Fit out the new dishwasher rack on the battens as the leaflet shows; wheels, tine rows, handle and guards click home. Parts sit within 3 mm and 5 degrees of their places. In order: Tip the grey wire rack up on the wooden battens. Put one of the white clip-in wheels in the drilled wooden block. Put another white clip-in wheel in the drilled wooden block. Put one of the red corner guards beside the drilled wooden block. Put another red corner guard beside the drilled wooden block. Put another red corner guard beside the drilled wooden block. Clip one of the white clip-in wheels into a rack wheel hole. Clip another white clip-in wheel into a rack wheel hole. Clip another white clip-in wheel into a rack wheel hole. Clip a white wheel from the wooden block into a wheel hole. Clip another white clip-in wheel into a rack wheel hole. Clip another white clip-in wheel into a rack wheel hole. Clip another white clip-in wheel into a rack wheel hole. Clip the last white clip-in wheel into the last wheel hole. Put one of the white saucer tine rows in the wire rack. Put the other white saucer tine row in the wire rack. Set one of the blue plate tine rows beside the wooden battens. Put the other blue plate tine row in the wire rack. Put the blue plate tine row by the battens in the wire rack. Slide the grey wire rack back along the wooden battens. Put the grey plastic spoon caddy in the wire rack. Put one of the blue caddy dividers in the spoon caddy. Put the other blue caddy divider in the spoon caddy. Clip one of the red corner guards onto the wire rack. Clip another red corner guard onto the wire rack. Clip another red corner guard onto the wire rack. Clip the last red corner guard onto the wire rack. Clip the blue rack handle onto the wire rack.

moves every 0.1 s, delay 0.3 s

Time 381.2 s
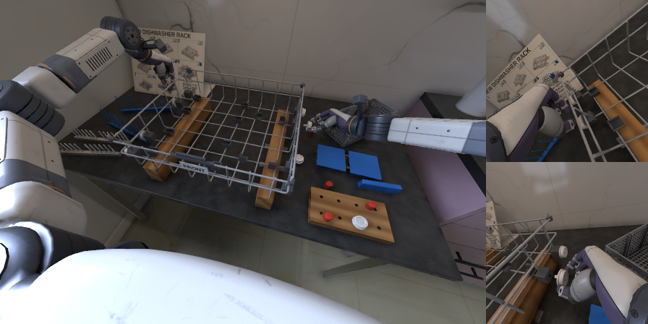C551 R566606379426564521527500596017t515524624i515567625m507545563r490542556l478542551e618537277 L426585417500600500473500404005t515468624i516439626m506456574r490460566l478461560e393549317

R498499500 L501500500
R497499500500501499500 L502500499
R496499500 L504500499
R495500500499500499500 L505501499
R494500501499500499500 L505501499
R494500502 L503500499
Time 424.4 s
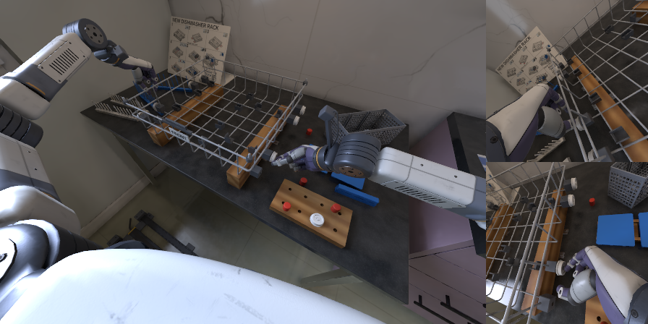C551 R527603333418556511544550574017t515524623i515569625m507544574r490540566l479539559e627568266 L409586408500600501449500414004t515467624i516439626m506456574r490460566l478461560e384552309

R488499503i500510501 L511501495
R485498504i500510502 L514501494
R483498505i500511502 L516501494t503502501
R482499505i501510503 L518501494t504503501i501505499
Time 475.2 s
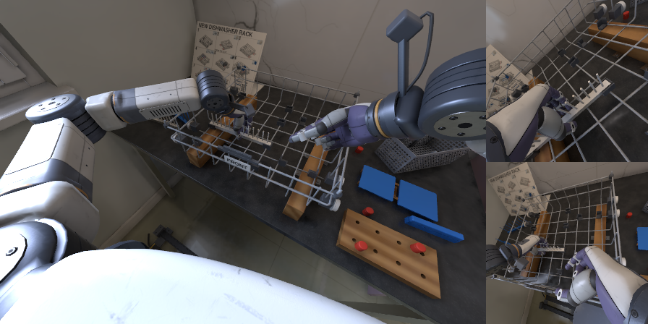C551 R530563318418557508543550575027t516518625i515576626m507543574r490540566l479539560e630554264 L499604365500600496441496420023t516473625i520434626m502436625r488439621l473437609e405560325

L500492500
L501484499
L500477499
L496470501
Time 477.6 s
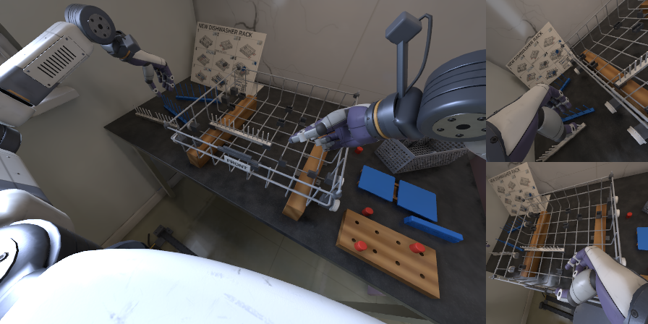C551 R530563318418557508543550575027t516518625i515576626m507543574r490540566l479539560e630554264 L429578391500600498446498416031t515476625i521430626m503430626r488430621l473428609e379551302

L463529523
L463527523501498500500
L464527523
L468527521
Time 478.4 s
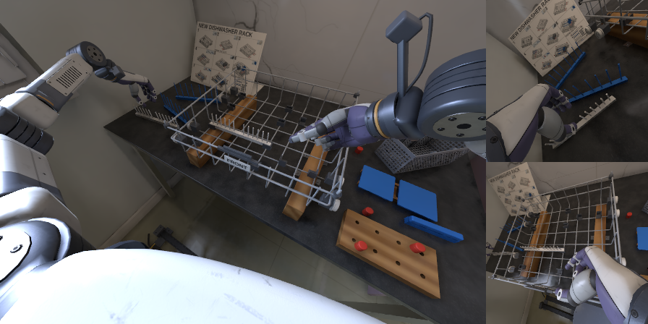C551 R530563318418557509543550575027t516518625i515576626m507543574r490540566l479539560e630554264 L398601410501600500449500414031t515476625i521430626m503430626r488430621l473428609e385557309

L499510501
L500505500
L500502500
hold
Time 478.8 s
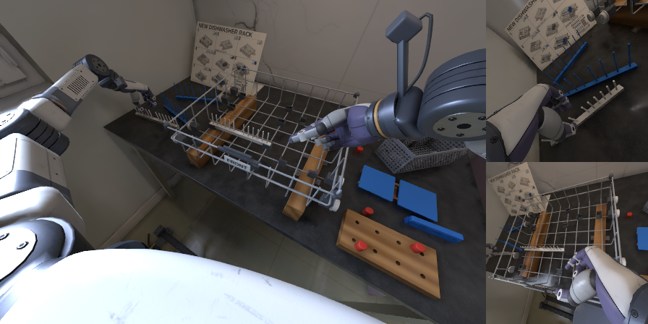C551 R530563318418557508543550575027t516518625i515576626m507543574r490540566l479539560e630554264 L394610413500600500450500414031t515476625i521430626m503430626r488430621l473428609e389561313

hold
L501505500
L501512500
L500519501499499500500
L500522501e504505503
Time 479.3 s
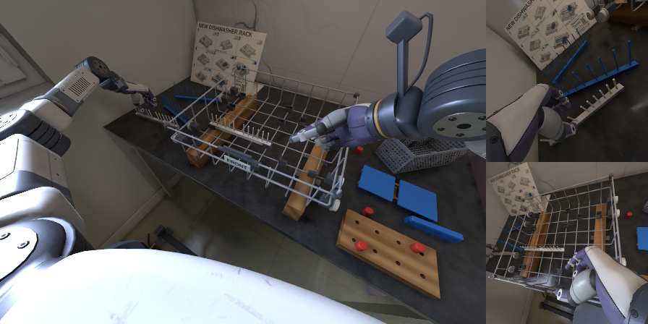C551 R530563318418557508543550575027t516518625i515576626m507543574r490540566l479539560e630554264 L394611413500600500450500414031t515476625i521430626m503430626r488430621l473428609e389561313

L500521501e504506502
L500516500e502505501
L500513500
L500509500
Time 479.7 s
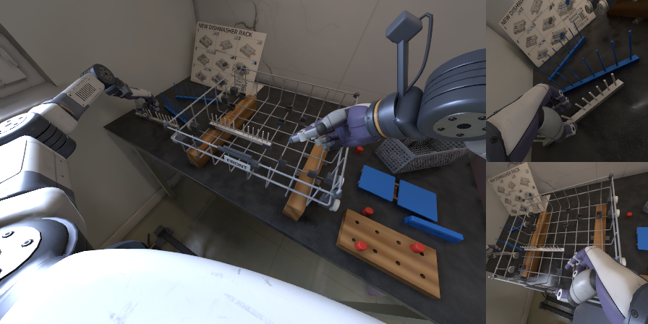C551 R530563318418557508543550575027t516518625i515576626m507543574r490540566l479539560e630554264 L394618413500600499450499413031t515476625i521430626m503430626r488430621l473428609e390563313

L500505500
hold
hold
Lt500494500i500506500m501506500r500504500l500505500
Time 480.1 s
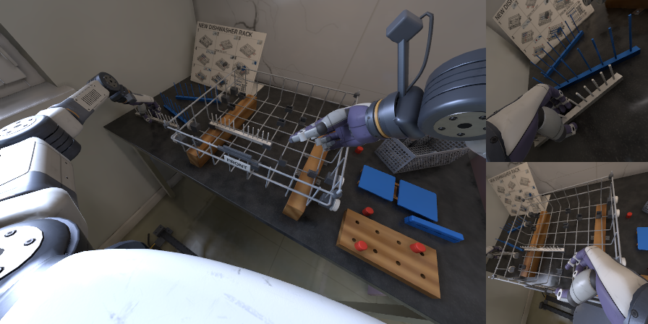C551 R530563318418557508543550575027t516518625i515576626m507543574r490540566l479539560e630554264 L394623413500600499450499413031t515476625i521430626m503430626r488430621l473428609e391565314

hold
Li500506500m500506500r500504500l500505500
Lt500495500i500506500m500506500r500504500l500505500
Lt500496500i500506500m500506500r500504500l500505500
Lt500495500i500506500m500506500r500504500l500505500
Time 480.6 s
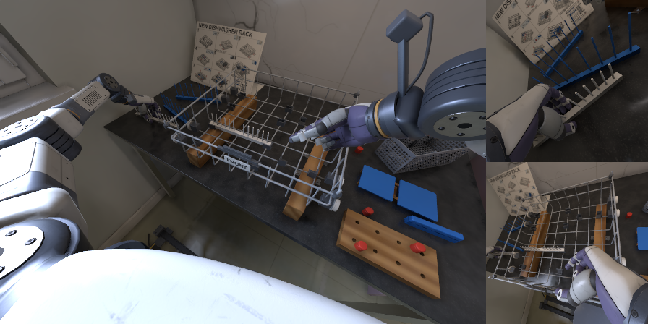C551 R530563318418557508543550575027t516518625i515576626m507543574r490540566l479539560e630554264 L394624413500600499450499413025t515473625i521433626m504433626r488432621l472430609e391566314

Lt500495500i500507500m500506500r500504500l500505500
Lt500500499i500501499m500506499r500504500l500505500
Lt500494498i500505498m500501499r500510500l500508500
Lt501486495i499507497m500502498
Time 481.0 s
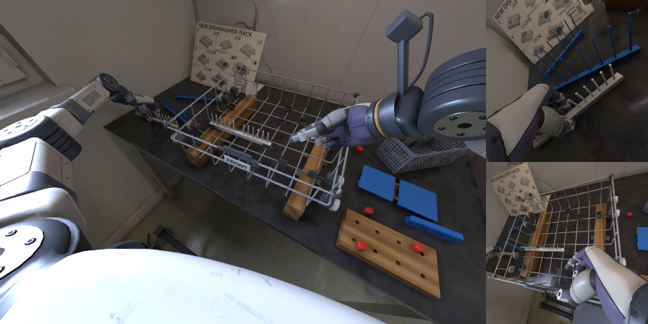C551 R530563318418557508543550575027t516518625i515576626m507543574r490540566l479539560e630554264 L394624413500600499450499413013t515468625i521440626m504441626r488437621l472436609e391566314

Lt502479493i499510497m500503498
Lt502479493i499511496m500504498
Lr501504498
hold
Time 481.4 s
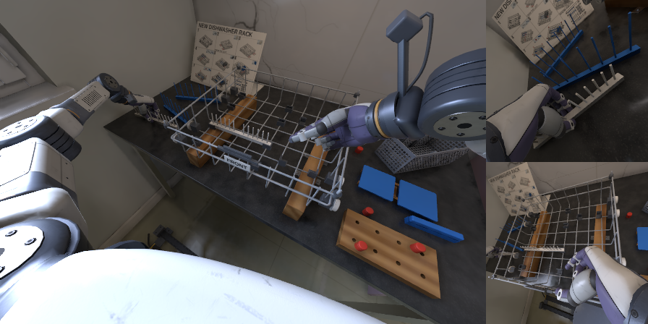C551 R530563318418557508543550575027t516518625i515576626m507543574r490540566l479539560e630554264 L394624413500600499450499413010t515468625i521442626m504443625r487445622l472445609e391566314

Lt501481493
Lr500502499
hold
hold
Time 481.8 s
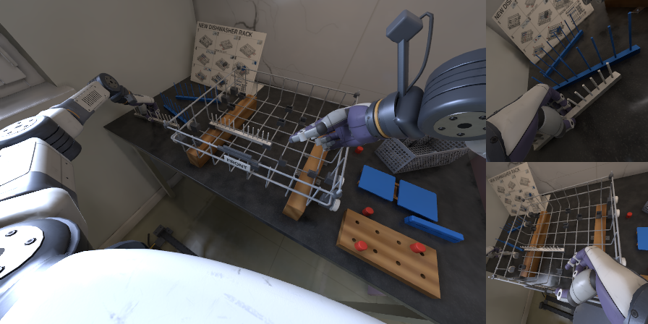C551 R530563318418557508543550575027t516518625i515576626m507543574r490540566l479539560e630554264 L394624413500600499450499413009t516466624i521442626m504443625r488446622l472447609e391566314

L500496500
L500491500
L501482500
L502473499
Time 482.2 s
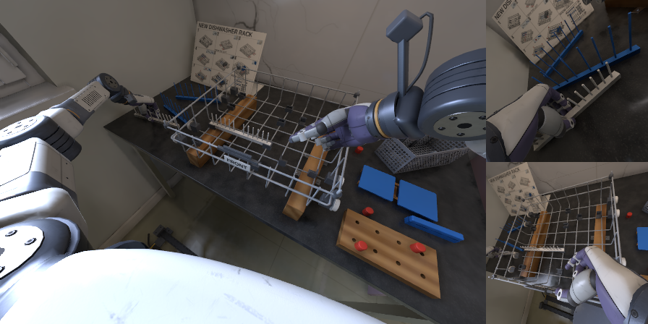C551 R530563318418557508543550575027t516518625i515576626m507543574r490540566l479539560e630554264 L394624413500600499450499413009t516466624i521441626m504443625r487446622l472447609e391566314

L506464495
L511458491
L516455487500501499500t500482494r501503499
L520455484
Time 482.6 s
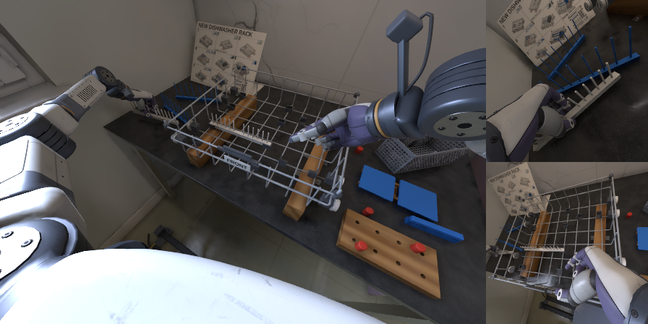C551 R530563318418557508543550575027t516518625i515576626m507543574r490540566l479539560e630554264 L394617413500600499450499413009t516466624i521441626m504443625r487446622l472447609e389563313

L522455483500501500500
L523455482e489484488
L525459481
L527465479499501500500
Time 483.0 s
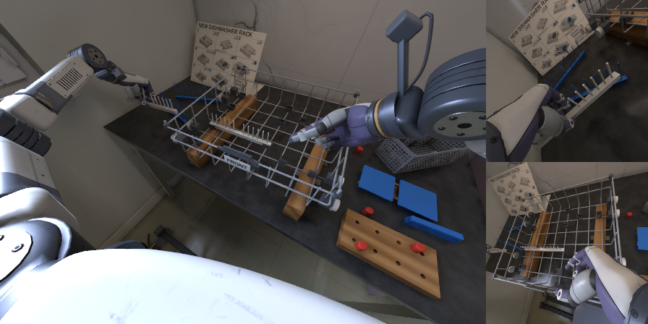C551 R530563318418557508542550575027t516518625i515576626m507543574r490540566l479539560e630554264 L401598408500600500450500414009t516466624i521441626m504443625r488446622l472447609e383557307

L531477476
L536486473500501500500
L539494470
L542498468500501499500
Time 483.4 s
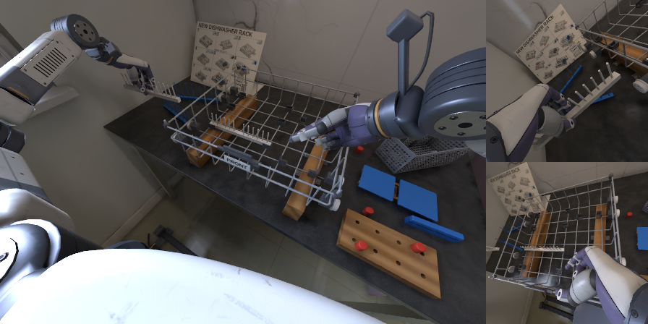C551 R530563318418557508543550575027t516518625i515576626m507543574r490540566l479539560e630554264 L410582401500600500449500414009t516466624i521441626m504443625r488446622l472447609e380551303

L541501468t499482493
L542501468499501500500
L542500468499501500500
L542500468
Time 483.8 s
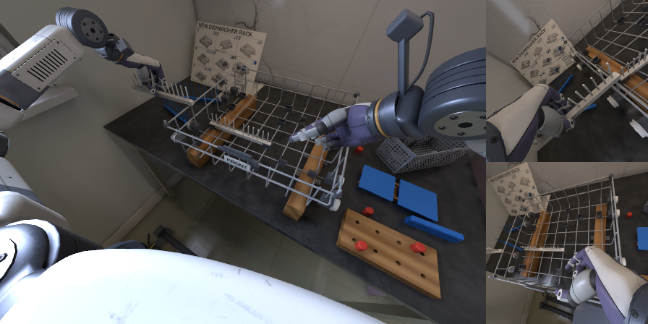C551 R530563318418557508543550575027t516518625i515576626m507543574r490540566l479539560e630554264 L428577387500600500448500415009t516466624i521441626m504443625r488446622l472447609e376551298

L541500468500501500500e504497505
L542500468e506496508
L542499468e508497511
L542500467499501499500e511498515
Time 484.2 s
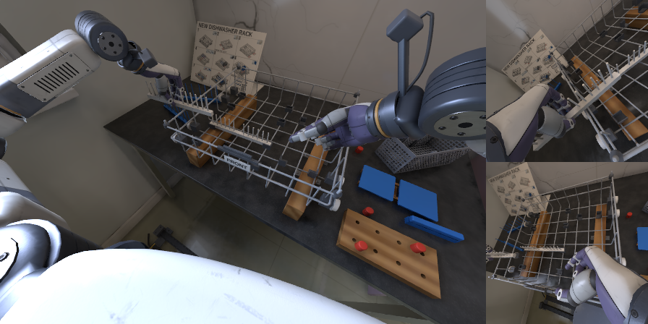C551 R530563318418557508543550575027t516518625i515576626m507543574r490540566l479539560e630554264 L447577373500600500447500415009t515466624i521441626m504443625r488446622l472447609e376551298

L542500468
L540502470500501500500
L534509474500501500500
L526519480499501500500
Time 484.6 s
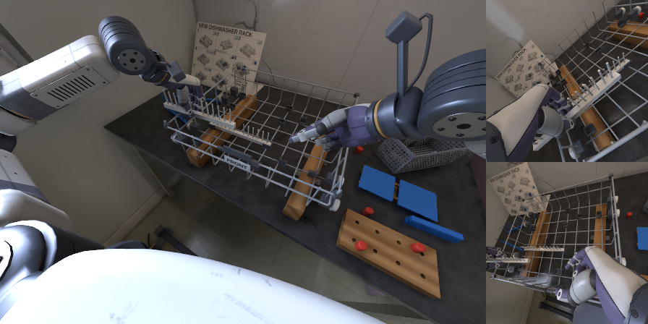C551 R530563318418557508543550575027t516518625i515576626m507543574r490540566l479539560e630554264 L465577359500600500446500416009t515466624i521441626m504443625r488446622l472447609e379550303

L516530488499501500500t499482494r500504498
L507535495
L502532498
L500525500
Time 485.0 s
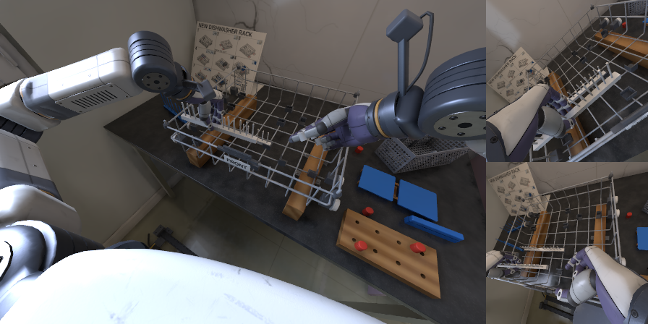C551 R530563318418557508543550575027t516518625i515576626m507543574r490540566l479539560e629554264 L480581348500600500445499416009t515466624i521441626m504443625r488446622l472447609e386550311

L500516500
L500509500
hold
hold
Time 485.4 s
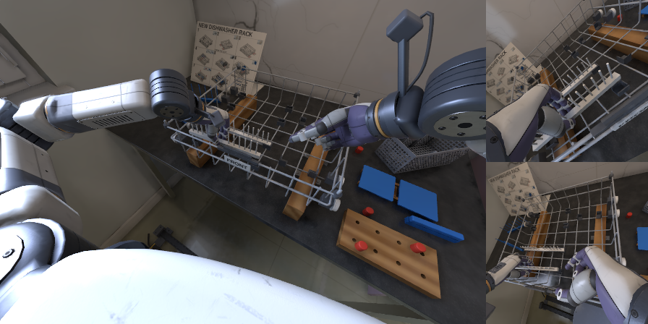C551 R530563318418557508543550575027t516518625i515576626m507543574r490540566l479539560e630554264 L482595346500600499445499417009t515466624i521442626m504443625r487446621l472447609e387555311

hold
L500501500500501500500
L500502500500503499500
L499504500499504499500
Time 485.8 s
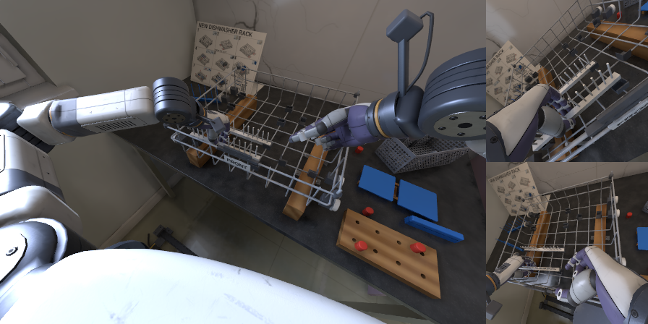C551 R530563318418557508543550575027t516518625i515576626m507543574r490540566l479539560e630554264 L482597346500600499445499417009t515466624i521442626m504443625r487446621l472447609e386556311

L499505500499503499500
L500506499499502499500
L501507499499502499500
L500507500
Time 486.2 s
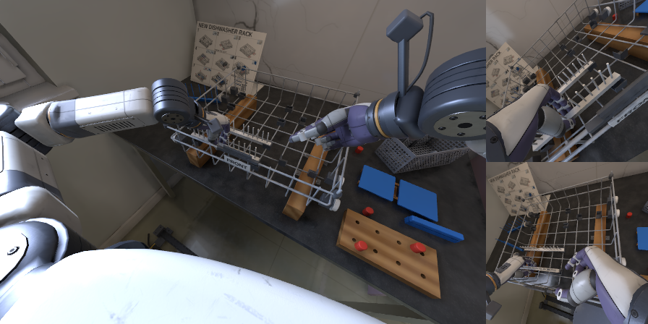C551 R530563318418557508543550575027t516518625i515576626m507543574r490540566l479539560e630554264 L482598346501600499441499419009t515466624i521442626m504443625r487446621l472447609e385557310

L500507500e498497499
L500507500e500498500
L500507500
L500507500
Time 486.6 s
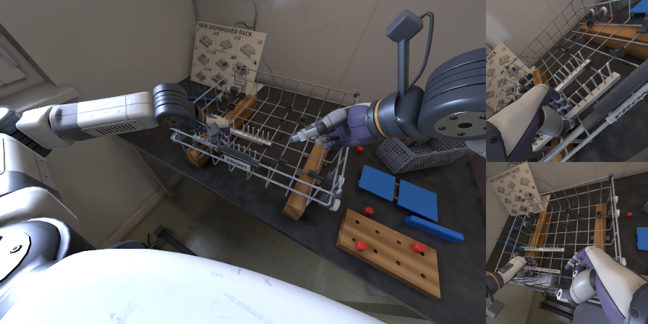C551 R530563318418557508543550575027t516518625i515576626m507543574r490540566l479539560e630554264 L482601346502600498439499420009t515466624i521442626m504443625r487447621l472447609e385558309

L500505500
Lt498482494r500502499
hold
hold
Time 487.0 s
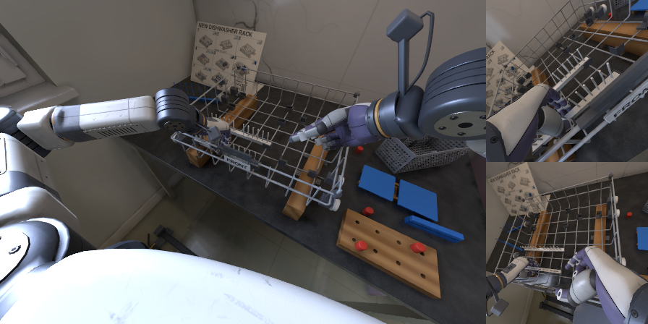C551 R530563318418557509543550575027t516518625i515576626m507543574r490540566l479539560e630554264 L482603346502600498439500420009t515466624i521442626m504444625r487447621l472447609e385557309

L499503500t500468486i499519492m501507497r501504498
Lt505453472i498528486m501512494r501506497
Lt506450466i498531483m501513493r501507497
L500505500t506450466i498532483m501514493l500501500
L500506500
L500508500
L500512500
L500516500
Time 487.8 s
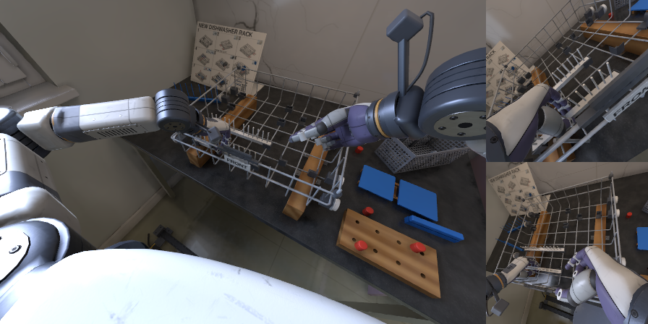C551 R530563318418557509543550575027t516518625i515576626m507543574r490540566l479539560e630554264 L482603346502600498440500420007t516465624i521442626m505444625r487447621l472447609e385558309

L500518500t508450465m499515492r501506498
L500520500
L500521500
L500522500
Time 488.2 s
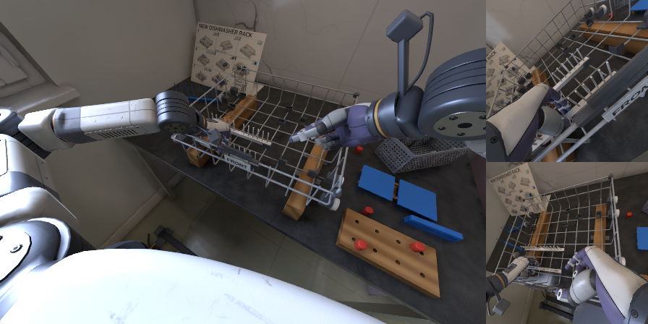C551 R530563319418557509543550576027t516518625i515576626m507543574r490540566l479539560e630554265 L482604347502600500439501420007t516465624i521442626m506444625r487447621l472448609e385558310

hold
L500520499
L500514499
L500508499
L500502499
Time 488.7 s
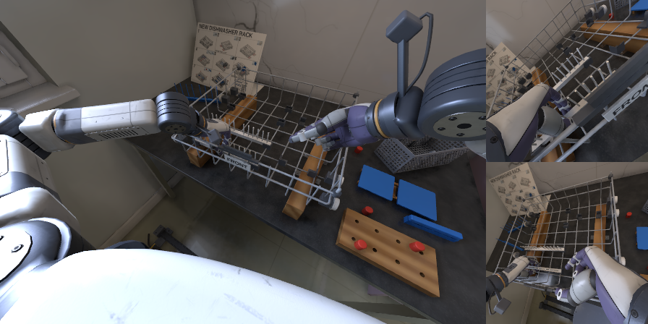C551 R530563319418557509543550576027t516518625i515576626m507543574r490540566l479539560e630554265 L482605348503600500439502421006t518466624i521443625m508445624r487448621l472448609e385558310

L500498499
L500496499r501506497
L500495499
hold
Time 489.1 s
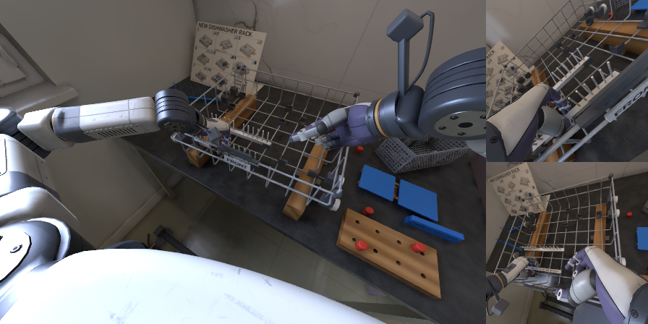C551 R530563318418557508543550575027t516518625i515576626m507543574r490540566l479539560e630554264 L482604346502600498439500420007t518466624i521443626m508445624r487448621l472448609e384558309

L500495499
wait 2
L500497500t504458477i498524489m497512494r501505498
L500499500t501484495i499509497m499504498r500502499
L500500500t500501500i500499500m501499500r500499500l500499500
Lt500503500i501497500m502497500r500497500l500496500
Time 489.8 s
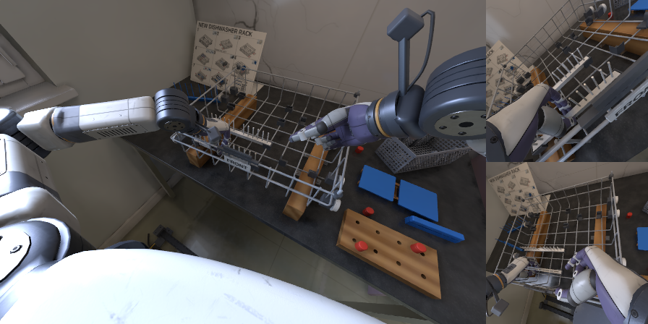C551 R530563318418557508543550575027t516518625i515576626m507543574r490540566l479539560e629554264 L482604346502600498439499421007t518466624i521443626m508444624r487448621l472448609e384558308

Lt500504499i500495500m501495500r500495500l500494500
Lt499506499i500492499m500490500r500489500l500488500
Lt498504500m498494500r500490500
Lt498502501i500497500m497497501l500491500
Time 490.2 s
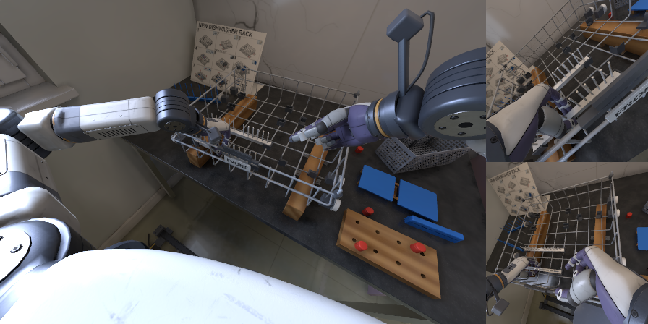C551 R530563318418557508543550575027t515518625i515576626m507543574r490540566l479539560e630554264 L482604346502600498439499420012t518468624i522441626m508443625r487446621l472446609e385558309

L500499500t498499500
L500496500t499499500i499501500m498500500
L500492500t499499500
L500484500
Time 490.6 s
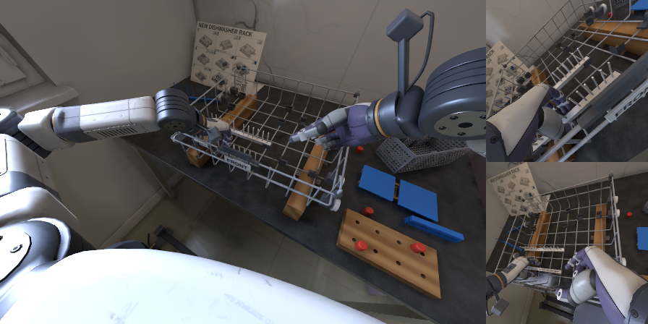C551 R530563318418557508543550575027t516518625i515576626m507543574r490540566l479539560e630554264 L482604346502600498440499420024t516473624i522433625m506435625r487435621l472433609e385558309

L499476500t500504500i500496500m500495500r500495500l500496500
L497470504
L493468509m500496500
L485471519500502500500
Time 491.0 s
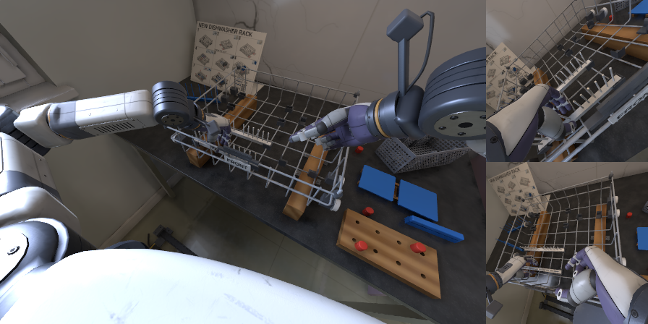C551 R530563318418557508543550575027t516518625i515576626m507543574r490540566l479539560e630554264 L482598346502600498439499420023t515472624i521434625m504435625r487434621l472432609e385557309

L477476528500503500500
L471480535501503500500e491493491
L469483538501503500500e494494494
L468484539500503501500e497496497
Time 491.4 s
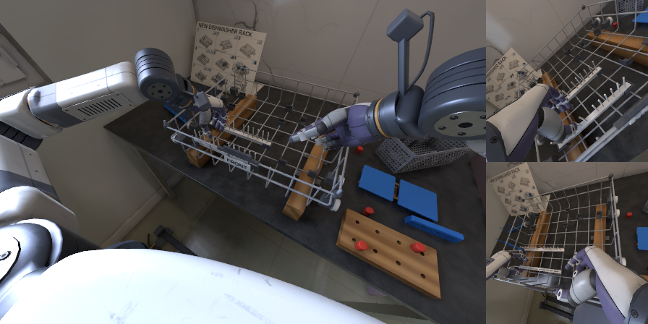C551 R530563318418557508543550575027t516518625i515576626m507543574r490540566l479539560e629554264 L478587350502600498439499421031t515476624i521430625m504430625r487430621l472428609e384553308

L468484539500503501500e500498500
Re500499500 L469487538501504500500e502497502
L470491538501504500500
L470501537501503500500
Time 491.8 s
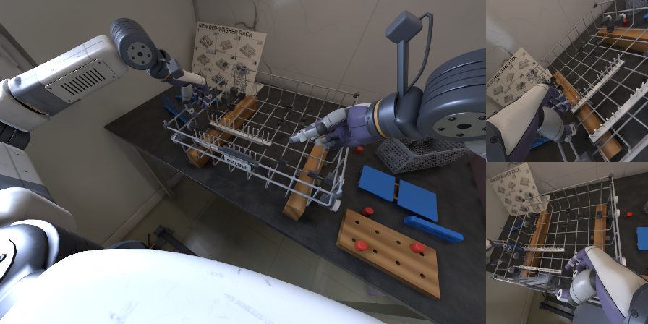C551 R530563318418557508543550575027t516518625i515576626m507543574r490540566l479539560e630554264 L463578368501600498435499424031t515476624i521430625m504430625r487430621l472428609e381551305

L471512536501503501500
L471522535501503501500
L473527534501503500500
L472530534500503500500
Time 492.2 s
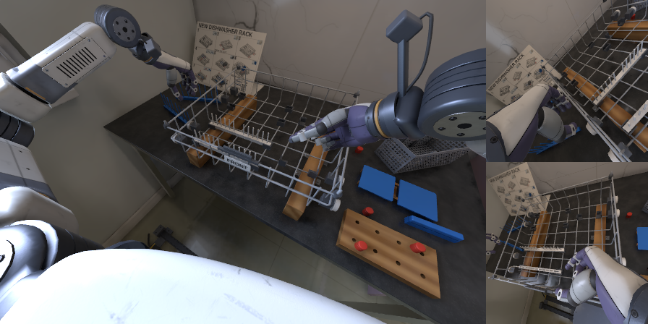C551 R530563318418557508543550575027t516518625i515576626m507543574r490540566l479539560e630554264 L452576383501600499431500428031t515476624i521430625m504430625r487430621l472428609e383551307

L472529534501504500500
L473529534501504501500
L473529534501503501500
L475529531501503501500
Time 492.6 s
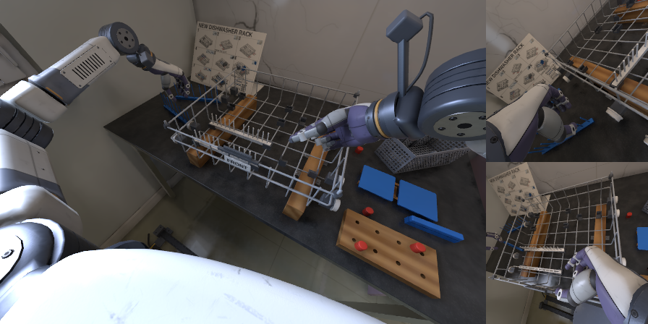C551 R530563318418557509543550575027t516518625i515576626m507543574r490540566l479539560e630554264 L439586398501600499428500431031t515476624i521430625m504430625r487430621l472428609e386554311

L478528526
L485527518501501501500
L492524510501501500500
L496518504e506503505
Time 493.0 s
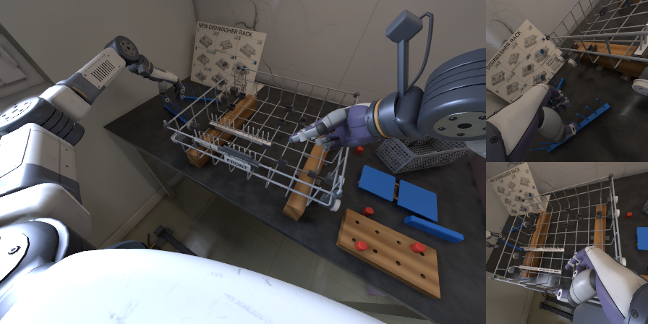C551 R530563318418557509543550575027t516518625i515576626m507543574r490540566l479539560e630554264 L427600413500600500424500435031t515476624i521430625m504430625r487430621l472428609e395558319

L498512501
hold
L500502500
hold
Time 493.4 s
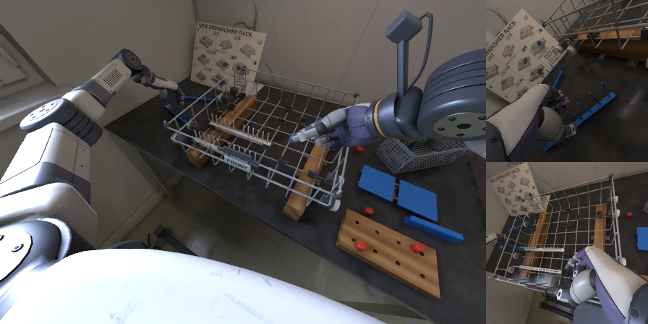C551 R530563318418557508543550575027t516518625i515576626m507543574r490540566l479539560e630554264 L423610417500600500423500436031t515476624i521430625m504430625r487430621l472428609e402562323

hold
L501499500
hold
L500500500
L500504500
L500508500
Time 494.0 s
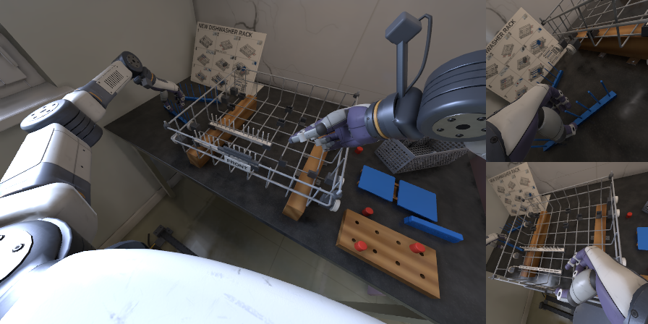C551 R530563318418557508543550575027t516518625i515576626m507543574r490540566l479539560e630554264 L423611417500600500423500436031t515476624i521430625m504430625r487430621l472428609e402562323

L501514500499500500500
L501518500
L501519500
L501517500
